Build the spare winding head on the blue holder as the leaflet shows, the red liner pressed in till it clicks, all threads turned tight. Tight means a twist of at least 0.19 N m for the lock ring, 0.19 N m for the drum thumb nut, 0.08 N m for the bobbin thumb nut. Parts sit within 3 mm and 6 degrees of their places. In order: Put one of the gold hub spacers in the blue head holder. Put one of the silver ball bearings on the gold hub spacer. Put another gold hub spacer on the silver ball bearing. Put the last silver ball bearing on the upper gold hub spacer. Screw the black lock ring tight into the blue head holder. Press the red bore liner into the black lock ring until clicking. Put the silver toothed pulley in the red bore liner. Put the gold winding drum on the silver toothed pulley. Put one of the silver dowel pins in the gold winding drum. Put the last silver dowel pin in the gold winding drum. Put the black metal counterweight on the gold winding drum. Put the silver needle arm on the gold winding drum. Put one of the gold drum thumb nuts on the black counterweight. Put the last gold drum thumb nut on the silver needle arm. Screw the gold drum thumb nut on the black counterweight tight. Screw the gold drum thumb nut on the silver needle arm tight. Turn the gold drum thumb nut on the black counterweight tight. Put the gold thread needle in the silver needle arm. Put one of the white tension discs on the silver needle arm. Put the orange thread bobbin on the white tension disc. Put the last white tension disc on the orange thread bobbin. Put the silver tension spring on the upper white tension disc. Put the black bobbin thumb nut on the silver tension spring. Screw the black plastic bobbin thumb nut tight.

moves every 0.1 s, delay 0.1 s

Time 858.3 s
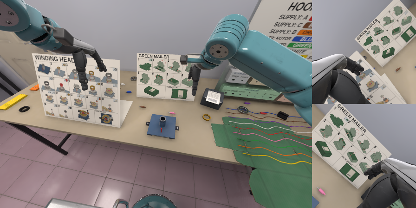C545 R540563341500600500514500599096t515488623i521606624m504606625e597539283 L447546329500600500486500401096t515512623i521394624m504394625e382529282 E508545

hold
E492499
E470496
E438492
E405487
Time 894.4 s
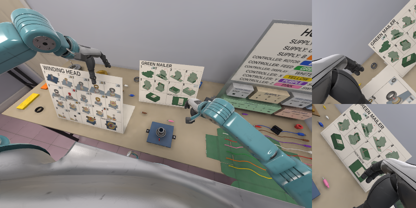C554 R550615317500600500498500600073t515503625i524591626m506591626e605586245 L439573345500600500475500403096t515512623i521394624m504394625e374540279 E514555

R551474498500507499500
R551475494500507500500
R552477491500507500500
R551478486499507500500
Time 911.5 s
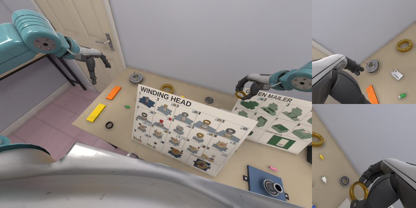C554 R603591328500600500510500599040t516520624i524575625m506575625e631541237 L439573345500600500475500403096t515512623i521394624m504394625e374540280 E514555

B500497414
B500497414
B500497415
B500497416
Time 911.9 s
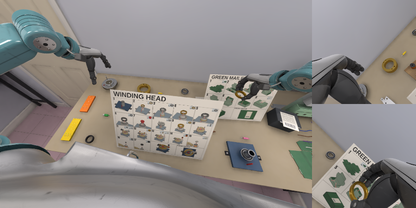C554 R603591328500600500510500599040t516520624i524575625m506575625e631541237 L439573345500600500475500403096t515512623i521394624m504394625e375540280 E514555

B501497417
B501496418
B500496419
B500497421
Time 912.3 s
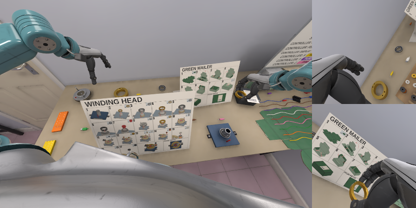C554 R603591328500600500510500599040t516520624i524575625m506575625e631541237 L439573345500600500475500403096t515512623i521394624m504394625e374540279 E514555

B500497424
B500497427
B500497429
B500498432
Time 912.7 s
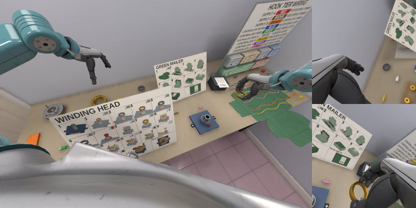C554 R603591328500600500510500599040t516520624i524575625m506575625e631541237 L439573345500600500475500403096t515512623i521394624m504394625e374540280 E514555

Rt500512498 B500498436
B500498440
B500498444
B500498448
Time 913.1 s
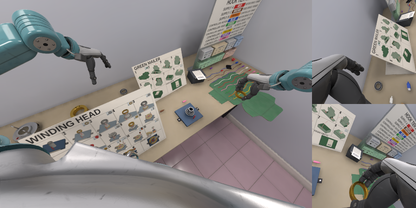C554 R603591328500600500510500599040t516520624i524575625m506575625e631541237 L439573345500600500475500403096t515512623i521394624m504394625e374540280 E514555

B501498452
B501498456
B500498461
B500498467
